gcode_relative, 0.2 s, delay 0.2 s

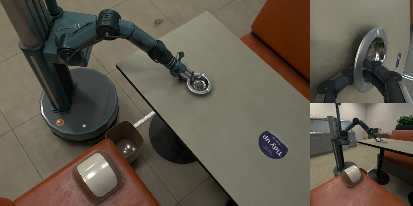R 659 -144 769, 78 -17 -60, 59 -13 80, 0, tips 0 -8 121, 10 7 124, -10 7 124. Camera 489 -858 1847, 2 47 -88, 99 11 8

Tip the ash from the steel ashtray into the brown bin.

G91 G1 X-3.5 Y-1.4 Z19.3
M100 (thumb) 0.0 -0.5 1.0
